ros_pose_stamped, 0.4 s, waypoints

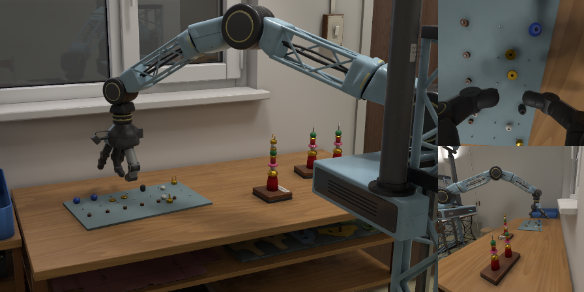R 772 526 75, -1 0 -100, 99 16 -1, 31, tips 0 -28 158, 30 124 157, 0 26 160, -30 125 157. Base. Camera -875 940 629, 88 -39 -26, -41 -91 0
pose: {position: {x: 0.7719, y: 0.5256, z: 0.0751}, orientation: {x: -0.647, y: -0.762, z: 0.002, w: 0.003}}
gripper: {position: 0.0310}
thumb: {thumb_x: 0.0000, thumb_y: -0.0283, thumb_z: 0.1577}
index: {index_x: 0.0303, index_y: 0.1244, index_z: 0.1570}
middle: {middle_x: 0.0000, middle_y: 0.0261, middle_z: 0.1600}
ring: {ring_x: -0.0303, ring_y: 0.1248, ring_z: 0.1568}
base: {forward: 0.0000, left: 0.0000, turn_left: 0.000}

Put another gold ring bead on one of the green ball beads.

pose: {position: {x: 0.7738, y: 0.5317, z: 0.0633}, orientation: {x: -0.650, y: -0.760, z: -0.002, w: 0.004}}
gripper: {position: 0.0309}
thumb: {thumb_x: 0.0000, thumb_y: -0.0283, thumb_z: 0.1578}
index: {index_x: 0.0303, index_y: 0.1240, index_z: 0.1574}
middle: {middle_x: 0.0000, middle_y: 0.0254, middle_z: 0.1600}
ring: {ring_x: -0.0303, ring_y: 0.1255, ring_z: 0.1561}
